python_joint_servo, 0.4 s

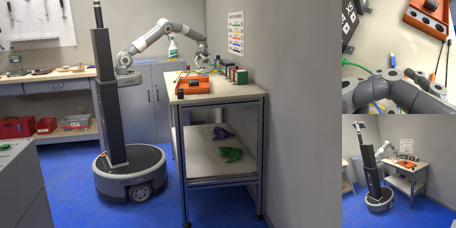R joints 8 52 27 67 -92 122 167, 658 -85 927, -32 -58 -75, -95 20 25, 16, tips 0 -17 167, 30 -53 61, 0 22 178, -30 -54 60. Torso joints 660. Base. Camera -406 -2128 1274, 33 89 -30, 93 -37 -8
arm.servo_j([0.146, 0.905, 0.473, 1.164, -1.610, 2.132, 2.916])
arm.gripper.move(0.016)
arm.move_thumb(0.000, -0.017, 0.167)
arm.move_index(0.030, -0.053, 0.061)
arm.move_middle(0.000, 0.022, 0.178)
arm.move_ring(-0.030, -0.054, 0.060)
torso.move(0.660)
base.move(0.000, 0.000, 0.000)

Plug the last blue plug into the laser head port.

arm.servo_j([0.153, 0.905, 0.479, 1.173, -1.606, 2.116, 2.926])
arm.move_thumb(0.000, -0.017, 0.166)
arm.move_index(0.030, -0.052, 0.061)
arm.move_middle(0.000, 0.023, 0.178)
arm.move_ring(-0.030, -0.053, 0.060)
